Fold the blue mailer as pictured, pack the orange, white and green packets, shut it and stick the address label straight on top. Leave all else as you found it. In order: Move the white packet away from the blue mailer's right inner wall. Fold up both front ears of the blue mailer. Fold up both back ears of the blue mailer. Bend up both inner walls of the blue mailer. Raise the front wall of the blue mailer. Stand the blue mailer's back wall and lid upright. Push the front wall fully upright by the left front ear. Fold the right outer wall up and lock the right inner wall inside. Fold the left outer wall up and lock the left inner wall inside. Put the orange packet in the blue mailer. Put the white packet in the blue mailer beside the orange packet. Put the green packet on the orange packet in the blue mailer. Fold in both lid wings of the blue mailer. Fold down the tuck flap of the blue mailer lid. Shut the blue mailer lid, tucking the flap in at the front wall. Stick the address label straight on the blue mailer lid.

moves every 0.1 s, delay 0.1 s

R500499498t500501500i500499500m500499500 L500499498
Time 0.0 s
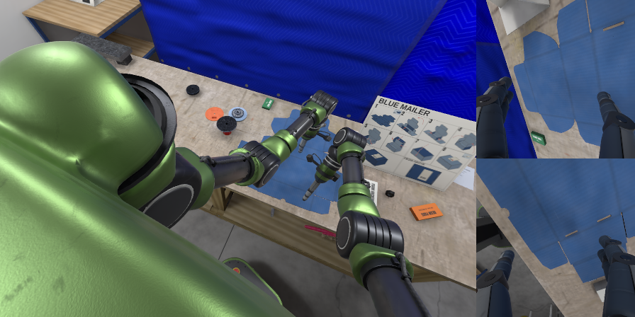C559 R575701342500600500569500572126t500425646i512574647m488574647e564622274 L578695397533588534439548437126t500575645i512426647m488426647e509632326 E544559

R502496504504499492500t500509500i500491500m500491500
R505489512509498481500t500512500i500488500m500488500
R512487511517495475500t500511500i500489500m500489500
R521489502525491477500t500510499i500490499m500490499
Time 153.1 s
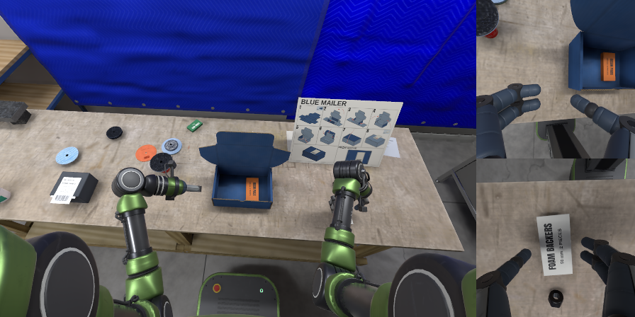C557 R603711328500598482400500500074t500454645i512546647m488545647e557656256 L451685337523591535597481486040t500529630i512472631m488472631e445657239 E503557

R500516499t500505500i500495500m500495500
R500515499t500505500i500495500m500495500
R500511499t500505500i500495500m500495500
Rt500505500i500495500m500495500
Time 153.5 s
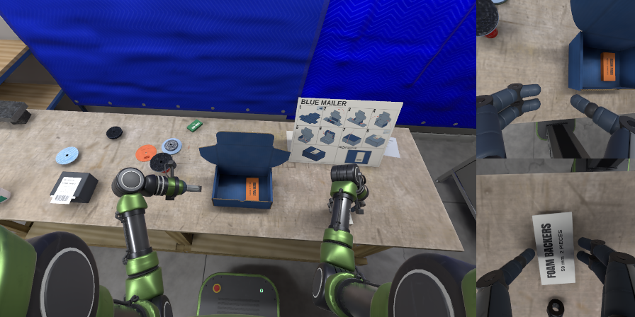C557 R603717327500598483400500500062t500460645i512541647m488539647e557656256 L451685337523591535597481486040t500529630i512472631m488472631e445657239 E503557

Rt500505500i500495500m500495500
Rt500505500i500495500m500495500
Rt500499500i500495500m500499500
Rt500499500i500495500
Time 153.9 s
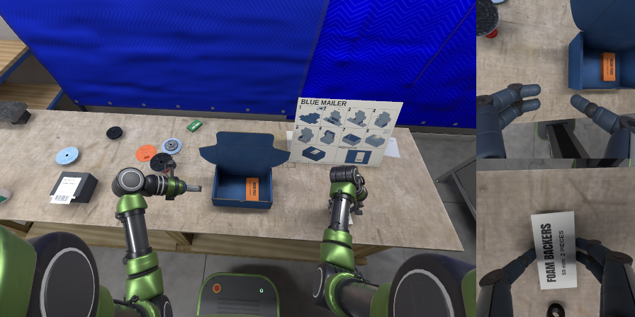C557 R603718328500598483400500500054t500464646i512536647m488535647e557656256 L451685337523591535597481486040t500529630i512472631m488472631e445657239 E503557

Rt500504499i500498499m500497499
Rt500511498i500496499m500494499
Rt500514498i500494499m500491499
Ri500492499
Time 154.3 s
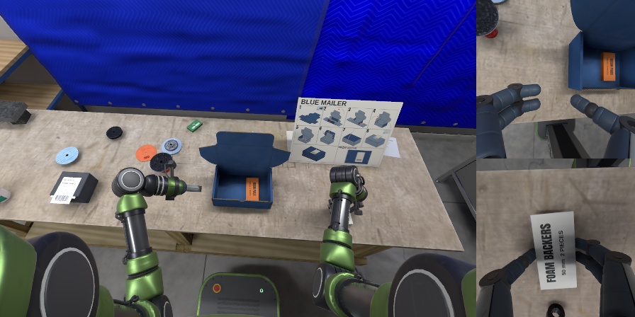C557 R603718327500598483400500500052t500465645i512535647m488535646e557656256 L451685337523591535597481486040t500529630i512472631m488472631e445657239 E503557

Ri500491499m500490499
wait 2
R499487499
R499472499501501500500
R496451500503502500500
R491435500507505501500
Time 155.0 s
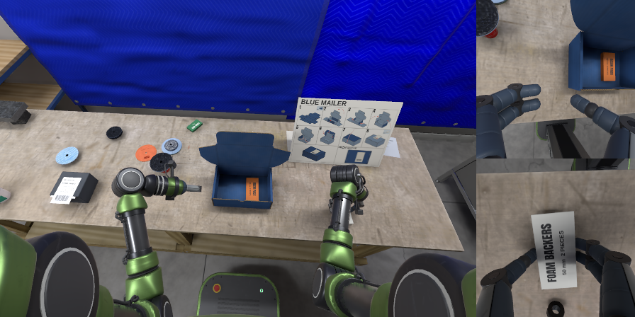C557 R603714327500599483400500500051t500466645i512535647m488534647e557656255 L451685337523591535597481486040t500529630i512472631m488472631e445657239 E503557

R479433502517512504500
R466438503527519507500
R457450504533525511500
R452458504536528513500
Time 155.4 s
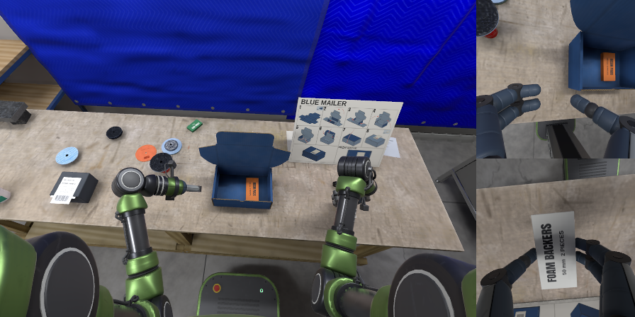C557 R597694329495600502401495513051t500466645i512535647m488534647e554657249 L451685337523591535597481486040t500529630i512472631m488472631e445657239 E503557

R450465505535530516500
R449469505534531518500
R449473506532533520500
R449476506530534522500
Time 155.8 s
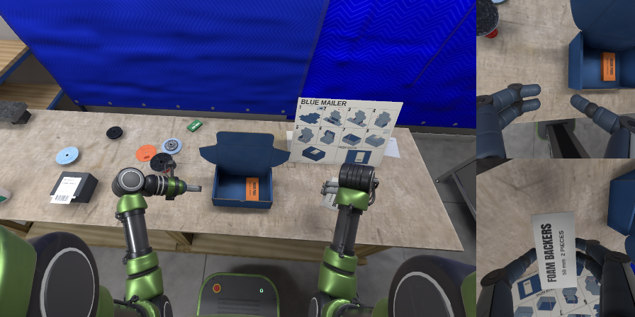C557 R581683332487590542412471537051t500466645i512535647m488534647e550657235 L452685337523591535597481486040t500529630i512472631m488472631e445657239 E503557

R449480507527535525500
R449483507524536527500
R449486507521536528500
R449488508518537529500
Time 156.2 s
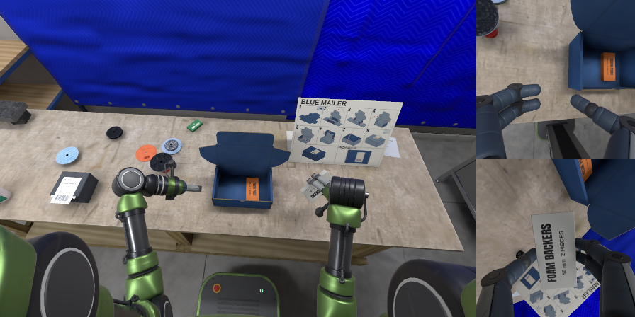C557 R565677336489570570440439552051t500466645i512535647m488534647e550655224 L452685337523591535597481486040t500529630i512472631m488472631e445657240 E503557

R448491508515537531500
R448494509512537532500
R448497509509537533500
R448500509505537533500
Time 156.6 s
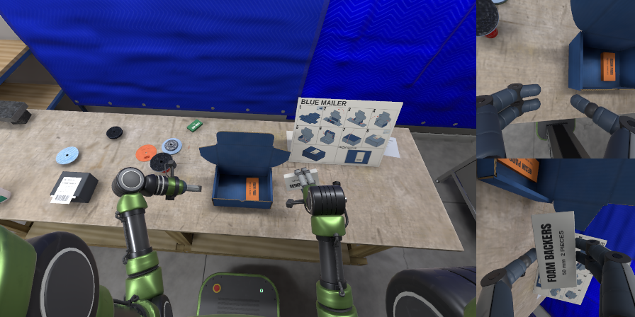C557 R552674339498556583479419555051t500466645i512535647m488534647e554655221 L452685337523591535597481486040t500529630i512472631m488472631e445657240 E503557

R448502509502537534500
R447504510498537534500
R448507510495537534500
R448508510491537534500
